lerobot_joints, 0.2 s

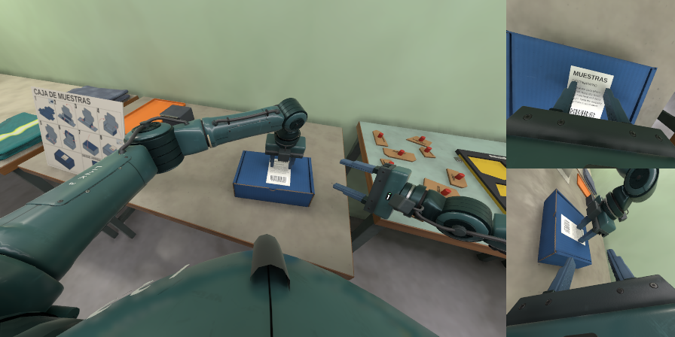R joints 75 89 -103 132 -103 -5 -79, 418 -207 167, 67 69 -26, 39 -4 92, 60. L joints 79 1 -83 69 67 -87 -117, 527 -62 90, 20 -2 -98, -9 -100 0, 50. Torso joints 367. Base. Head 4 46. Camera 110 5 496, 69 5 -72, 7 -100 0
{"right_j1.pos": 75.3, "right_j2.pos": 89.4, "right_j3.pos": -103.2, "right_j4.pos": 132.1, "right_j5.pos": -102.9, "right_j6.pos": -5.1, "right_j7.pos": -78.8, "right_grip.pos": 54, "left_j1.pos": 79.0, "left_j2.pos": 0.5, "left_j3.pos": -83.0, "left_j4.pos": 69.4, "left_j5.pos": 67.0, "left_j6.pos": -87.2, "left_j7.pos": -117.4, "left_grip.pos": 45, "t1.pos": 367.3, "forward.pos": 0.0, "left.pos": 0.0, "turn_left.pos": 0.0, "pan.pos": 3.9, "tilt.pos": 46.1}

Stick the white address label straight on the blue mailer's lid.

{"right_j1.pos": 75.3, "right_j2.pos": 89.2, "right_j3.pos": -103.3, "right_j4.pos": 131.8, "right_j5.pos": -103.4, "right_j6.pos": -5.1, "right_j7.pos": -78.1, "right_grip.pos": 54, "left_j1.pos": 78.2, "left_j2.pos": 0.5, "left_j3.pos": -83.4, "left_j4.pos": 69.1, "left_j5.pos": 66.3, "left_j6.pos": -86.4, "left_j7.pos": -117.5, "left_grip.pos": 45, "t1.pos": 367.2, "forward.pos": 0.0, "left.pos": 0.0, "turn_left.pos": 0.0, "pan.pos": 4.0, "tilt.pos": 46.1}
